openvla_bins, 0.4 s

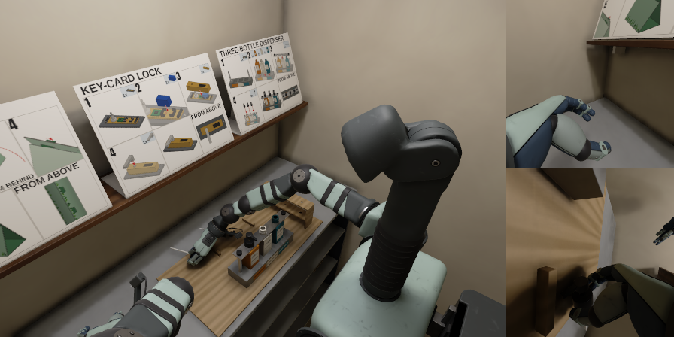R -205 308 1043, -59 52 61, -33 53 -78, 42, tips 13 13 105, 20 68 106, 6 66 106, -8 34 55. L -330 342 642, -46 19 87, 79 -36 49, 47, tips 12 -9 104, 20 -69 105, 6 -69 105, -8 -34 55. Base. Camera 866, -1 -83 -56

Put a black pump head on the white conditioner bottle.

128 128 128 128 128 128 84 128 131 128 128 121 128 128 122 128 128 128 128 128 128 128 128 128 128 150 128 128 128 128 128 128 128 128 128 128 128 128 128 128 128
